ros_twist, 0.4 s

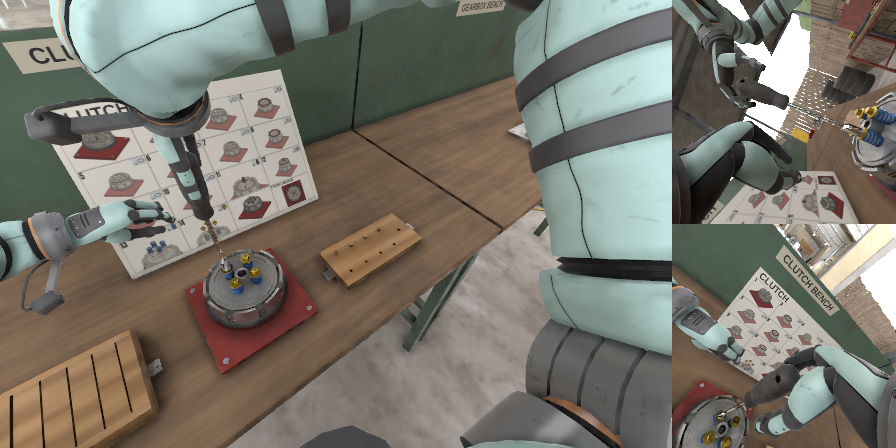R 473 -36 315, 0 0 -100, 99 -12 0, 61, tips 12 2 105, 20 76 106, 6 76 105. L 540 31 195, 32 -65 -69, 10 75 -65, 5, tips 13 -27 105, 13 -52 106, 6 -37 62. Base. Head -29 41. Camera 120 -40 549, 59 -37 -71, -48 -87 5

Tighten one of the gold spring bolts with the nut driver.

right_twist: {linear: {x: 0.001, y: -0.001, z: 0.002}, angular: {x: 0.00, y: 0.00, z: 0.00}}
right_gripper: {position: 0.060}
right_thumb: {thumb_x: 0.000, thumb_y: 0.000, thumb_z: 0.000}
right_index: {index_x: 0.000, index_y: 0.000, index_z: 0.000}
right_middle: {middle_x: 0.000, middle_y: 0.000, middle_z: 0.000}
left_twist: {linear: {x: -0.002, y: 0.000, z: 0.001}, angular: {x: 0.00, y: 0.00, z: 0.00}}
left_gripper: {position: 0.005}
left_thumb: {thumb_x: 0.000, thumb_y: 0.000, thumb_z: 0.000}
left_index: {index_x: 0.000, index_y: 0.000, index_z: 0.000}
left_middle: {middle_x: 0.000, middle_y: 0.000, middle_z: 0.000}
cmd_vel: {linear: {x: 0.000, y: 0.000}, angular: {z: 0.000}}
head: {pan: 0.00, tilt: 0.00}
